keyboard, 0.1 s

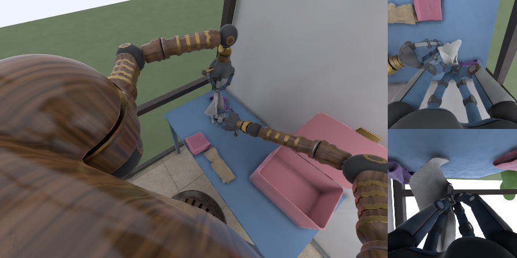R 155 774 580, -64 42 64, -71 -64 -29, 0, tips 0 -9 183, 16 3 182, 2 10 184, -13 -3 181. L 144 574 643, 0 100 0, -97 0 26, 7, tips 0 14 179, 17 -1 180, 0 -13 179, -14 -1 180. Base. Head 35 58. Camera 1683, 0 85 53, 100 0 0

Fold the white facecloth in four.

L> x7
